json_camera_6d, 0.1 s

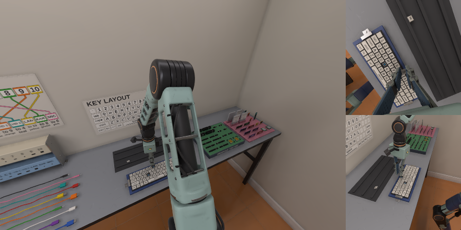R -125 271 780, 1 83 55, -22 -54 81, 15. Camera 716, 0 -83 -56
{"arm": {"position": [-0.125, 0.271, 0.780], "rotation": [-0.976, 0.126, -0.180, -0.219, -0.541, 0.812], "gripper": 0.015}}

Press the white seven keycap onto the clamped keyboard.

{"arm": {"position": [-0.123, 0.281, 0.772], "rotation": [-0.920, 0.222, -0.324, -0.393, -0.505, 0.768], "gripper": 0.010}}
